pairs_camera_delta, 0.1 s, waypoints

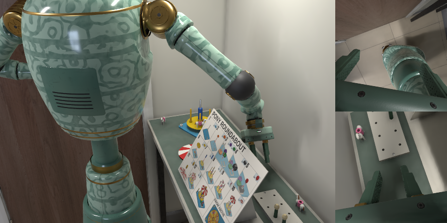R 350 183 1277, 13 98 -15, -98 11 -14, 36. L -388 0 1538, 10 77 62, 95 11 -29, 110. Base. Camera 866, -4 -89 -46

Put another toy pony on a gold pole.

R: position x=+58 y=+58 z=-61 rotation rx=-2.1 ry=-14.2 rz=-8.1 | L: position x=+0 y=+0 z=+1 rotation rx=-0.3 ry=-0.2 rz=+0.3 | base forward=-1 left=+0 turn_left=+0.0
